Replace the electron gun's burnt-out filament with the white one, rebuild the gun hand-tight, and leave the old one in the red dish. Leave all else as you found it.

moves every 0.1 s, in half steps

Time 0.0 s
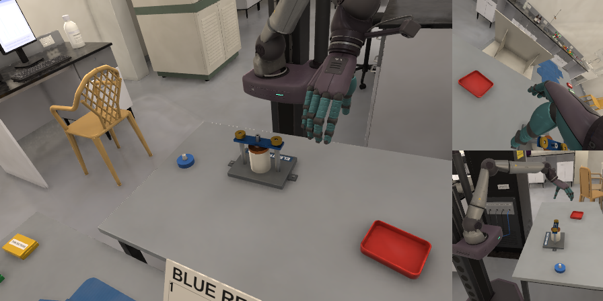C536 R544590385500600500440500420096t515488623i521606624m504606625r487607622l472604602e558526497

R499498504
hold
Ri501500500r500489501l500498501
Ri502500500m501500500r500458494l502476507
Ri502500500m502500500r502437467l506446496
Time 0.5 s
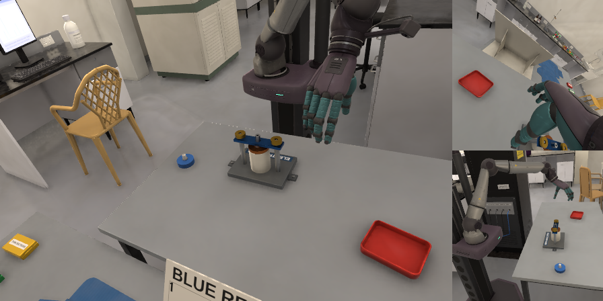C536 R544590385500600500440500420096t515488623i523605624m504606625r487577620l473589608e558526497

Rm502500500r503450448l507439468
Rl505462455
Rl501489465
Rl500500486
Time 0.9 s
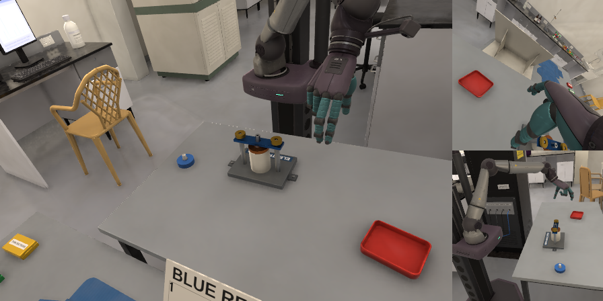C536 R544590385500600500440500420096t515488623i523606624m506606625r490540571l479538566e558526497

Rr500500495l501500495
Rl501501496 B500504500
Rr500501497l500501497 B501514500
B502528500
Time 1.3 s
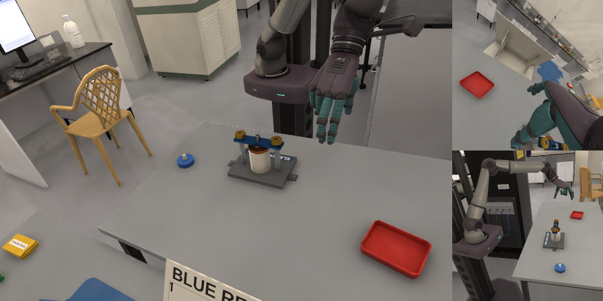C536 R546590383500600500440500420096t515488623i523606624m506606625r490540566l479539560e560526496

B502542501
B503552501
B503557501
B503557500
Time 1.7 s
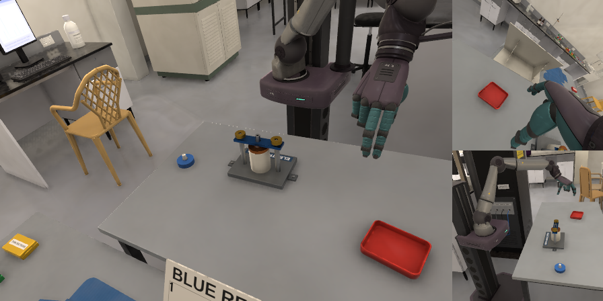C536 R564590369500600500440500420096t515488623i523606624m506606625r490541566l479539560e575526483

B503554500
B503547500
B502536501
B501523501
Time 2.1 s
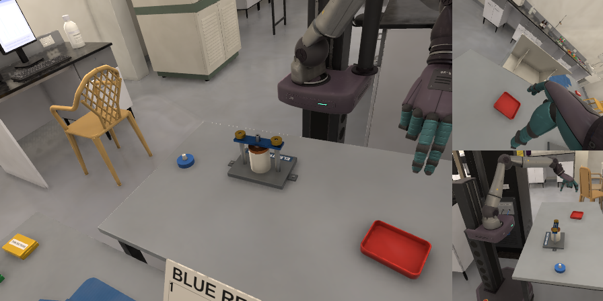C536 R578590357500600500440500420096t515488623i523606624m506606625r490541566l479539560e590526470

hold
hold
hold
hold
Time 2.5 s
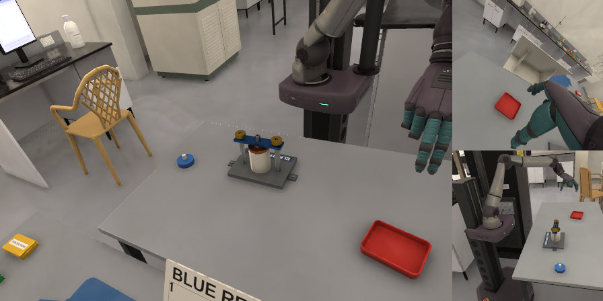C536 R578590357500600500440500420096t515488623i523606624m506606625r490541566l479539560e592526469

hold
R502500500
hold
hold
R497498504t500501500i500499500m500499500
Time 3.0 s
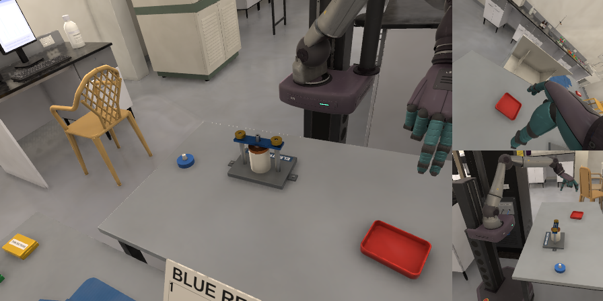C536 R579590356500600500440500420096t515488623i523606624m506606625r490541566l479539560e592526469

R490500511500498500500t500512501i500492501m500488500
R477502519500496500500
R456506534500494500500t500507501i501493501m500495500
R436510547498492500500i501498500m500499500
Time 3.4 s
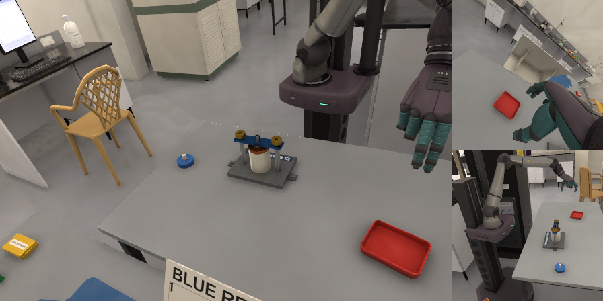C536 R576591358500600500442500419083t515499624i523597625m506596625r490541566l479539560e591524470

R416514560500492500500t500509501i500494501m500495500r500500498l500500499
R402518570500492500500t500501500i500498500m500498500r500500499l501500500
R396518573500494500500t500513501i499494501m500494500r500500499l500500499
R393520577500494500500t500496499i500501499m500501500r500500501l500500501
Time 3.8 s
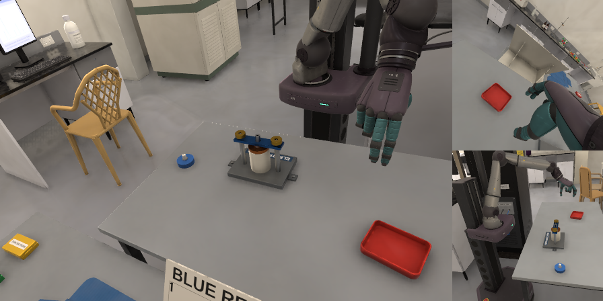C536 R563593367500600500445500416076t515503625i524593626m506593625r490541565l479539559e583517479

R393520577500494500500
R393520577500492500500
R393520577500492500500i500501500
R393520577500492500500
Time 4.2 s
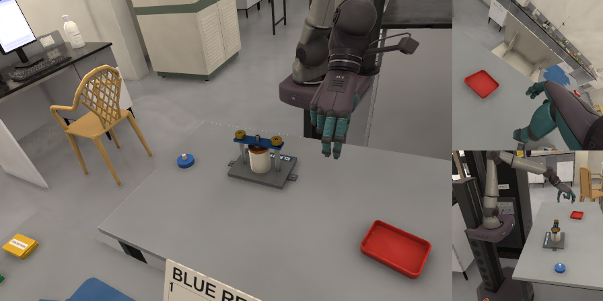C536 R542597382500600500449500414079t515500624i524594625m506594625r490541566l478539560e573512487

R393520577500494500500
R393520577500494500500
R393520577500494500500
R393520577500494500500
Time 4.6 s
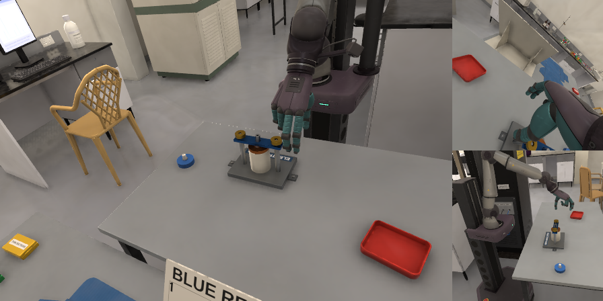C536 R527601393500600500452500412079t515499624i524594625m506594625r490541566l478539560e565510493

R393520577500494500500
R393520577500492502500
R393520577500492502500
R394518575500492500500
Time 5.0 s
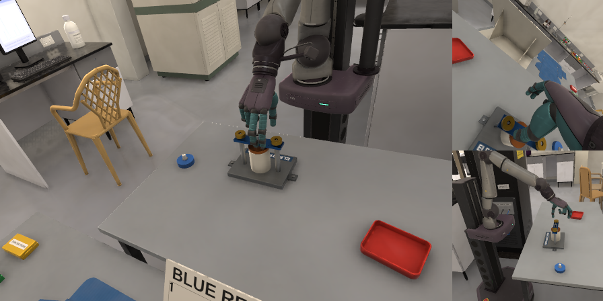C536 R507605407500600500456500410079t515499624i524594625m506594625r490541566l478539560e559509496

R405516568500492500500
R420514559500492500500
R443512542
R461508528500494502500
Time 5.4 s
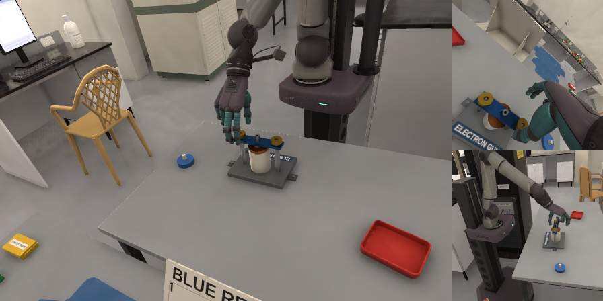C536 R492608417501600500460500409079t515499624i524594625m506594625r490541566l478539560e555510496

hold
hold
R499498504500500500500
hold
hold
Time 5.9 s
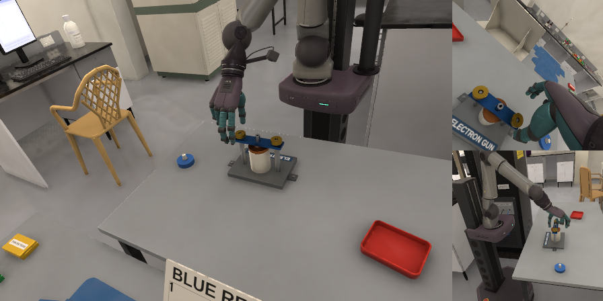C536 R490608419500600500461500408079t515499624i524594625m506594625r490541566l478539560e554510495

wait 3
R499498504
hold
hold
R504516513
R507532519
R507538517e496502487
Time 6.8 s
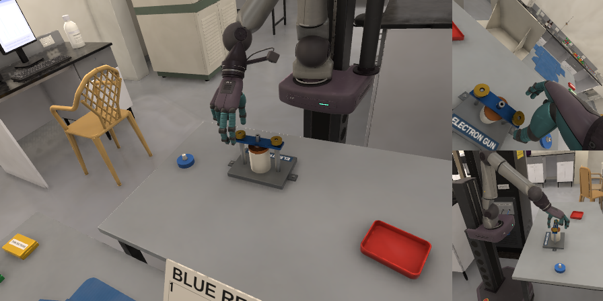C536 R490610420500600500461500408079t515499624i524594625m506594625r490541566l478539560e553510495

R503530507
R497518495
R492508489
R474500484
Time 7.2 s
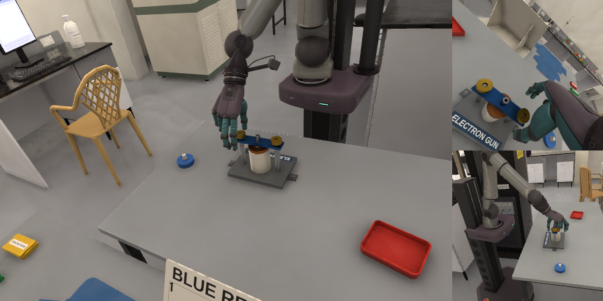C536 R490614420500600500461500408080t515499624i524594625m506594625r490541566l478539560e552510492

R459498478
R456498469
R466498458
R485498453
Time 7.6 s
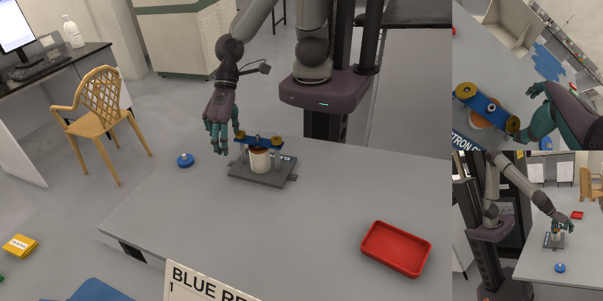C536 R484614415500600500461500408082t514497624i524594625m506594625r490541566l478539560e549512486

R503498454
R520498465t504504501
R532498479
R537498496t508503501
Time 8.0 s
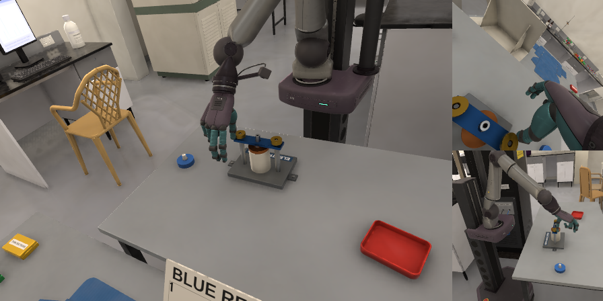C536 R484614409500600500461500408077t508502624i524594625m506594625r490541566l478539560e548514483

R541498512t511499501
R534500529t511495501
R522500542t509490500
R505502545t505485499
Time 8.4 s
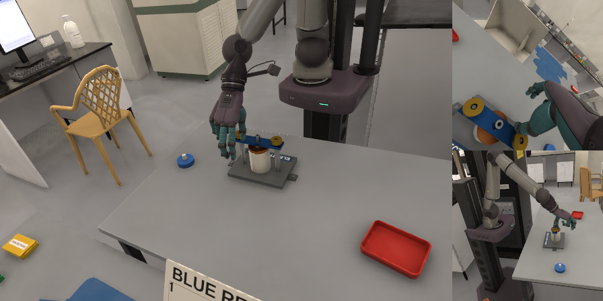C536 R490613410500600500461500408068t522511626i524594625m506594625r490541566l478539560e551512487

R490502541t498483498
R476500527t494486498
R468498511t492491498
R467498493t491497499
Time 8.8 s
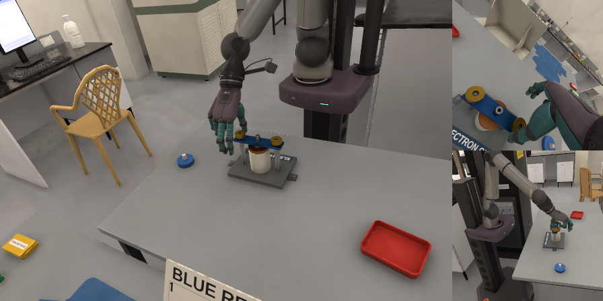C536 R487614415500600500461500408088t522491623i524594625m506594625r490541566l478539560e550512488

R473498478t491502500
R485498467t492506501
R496498461t496509501
R513500466t501510502
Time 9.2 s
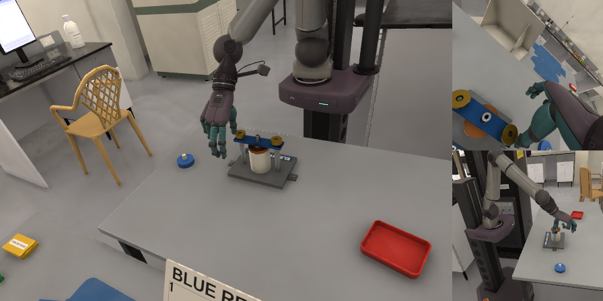C536 R483614412500600500461500408089t509490622i524594625m506594625r490541566l478539560e548513484

R528500478t505509502
R535498495t508507502
R539498512t512505502
R535500525t516501501
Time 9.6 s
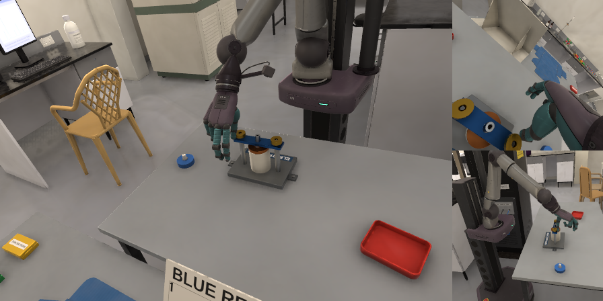C536 R486613409499600500461500408071t504508624i524594625m506594625r490541566l478539560e549513484

R529504537t517494500
R512504542t515486500
R496506542t509479499
R479504531t500475499
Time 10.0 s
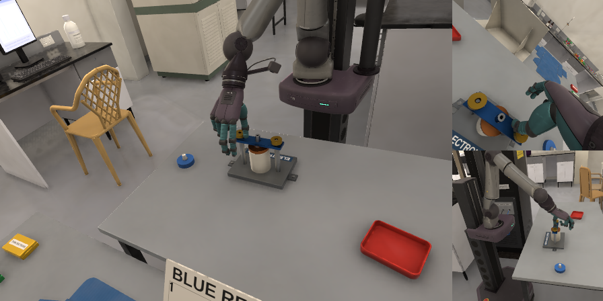C536 R490613413500600500461500408069t528510625i524594625m506594625r490541566l478539560e551511489

R469502516t496480498
R466500495t495488498e490510474
R473498480t493497500e489512468
R483498479t491503501
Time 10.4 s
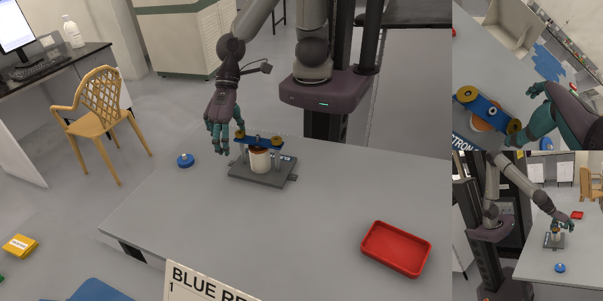C536 R485614414500600500461500408094t526485621i524594625m506594625r490541566l478539560e549513486

Rt489509502
R495498491t489515503
Rt495516502
Rt499513501
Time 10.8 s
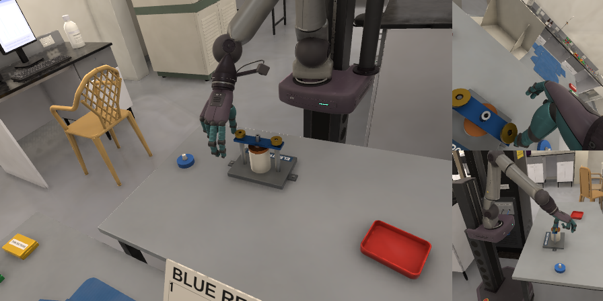C536 R483613413500600500461500408085t510494623i524594625m506594625r490541566l478539560e549513484

Rt503510501
R505500495t504506501
R505498483t505504501
R512498475t506502501
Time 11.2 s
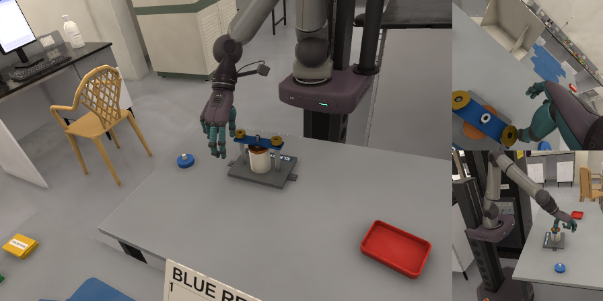C536 R483613411500600500461500408075t510504624i524594625m506594625r490541566l478539560e549513484

R522498477t507499501
R530498490t507497501
R536498505t507496500
R531498521t507494500
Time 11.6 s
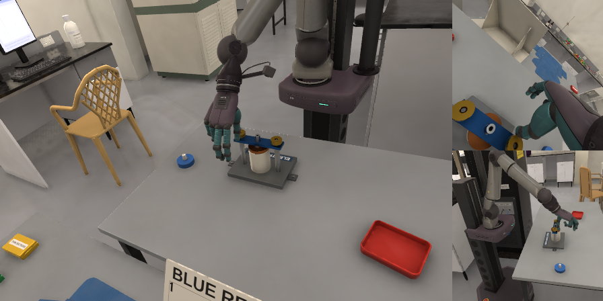C536 R487613408500600500461500408071t514508625i524594625m506594625r490541566l478539560e550513484

R525500536t506491499
R512500542t503487499
R495500544t499484499
R479500533t494486498
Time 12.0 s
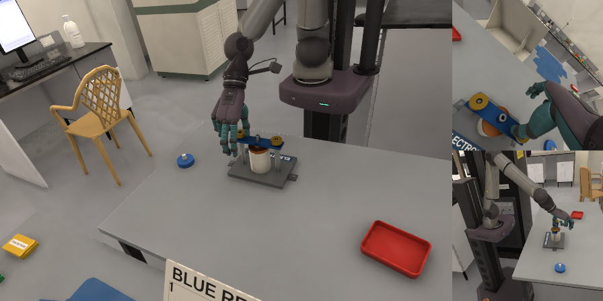C536 R490613413500600500461500408078t524501625i524594625m506594625r490541566l478539560e552512488

R469498520t492491498
R467498501t492497499
R470498483t493501500
R478498470t495504501
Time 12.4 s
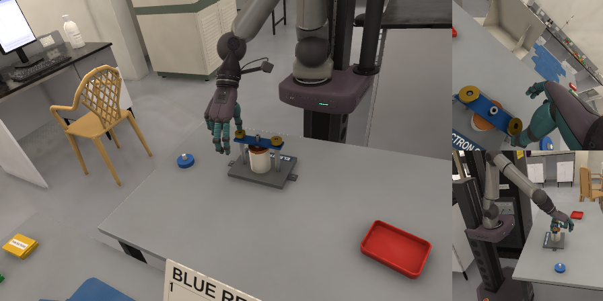C536 R486613415500600500461500408089t516490623i524594625m506594625r490541566l478539560e550512487

R490498462t497507501
R505498464t501509502
R520498473t504510502
R530498486t508509502
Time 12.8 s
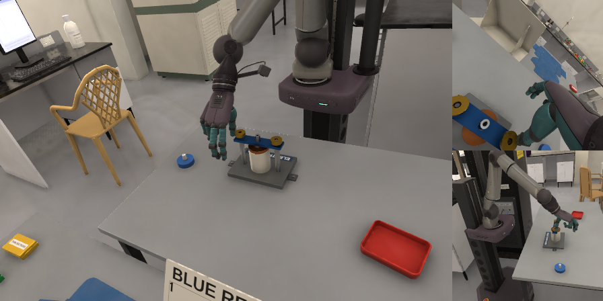C536 R483613410500600500461500408084t506495623i524594625m506594625r490541566l478539560e549513483

R538498504t511507501
R538500518t515503501
R531502533t516497501
R518504541t513489501
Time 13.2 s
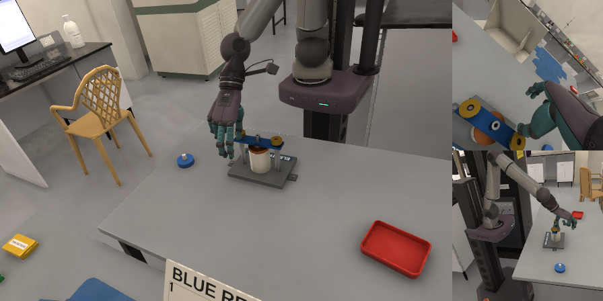C536 R489612410500600500462500408064t515515624i524594625m506594625r490541566l478539560e551512486

R501504545t508483500
R484504536t501479499
R470502522t495483498
R465500501t491489498
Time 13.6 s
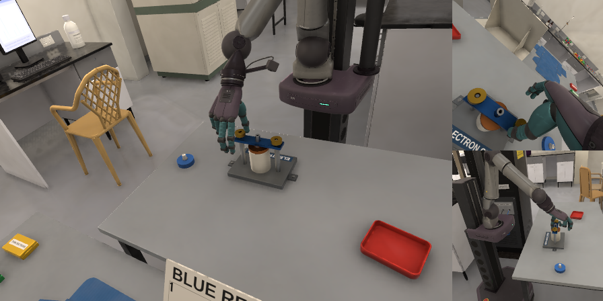C536 R489613415500600500461500408081t528498624i524594625m506594625r490541566l478539560e551511489

R468498483
R476496472t491502500
R487496464t490507501
R502496462t493512502
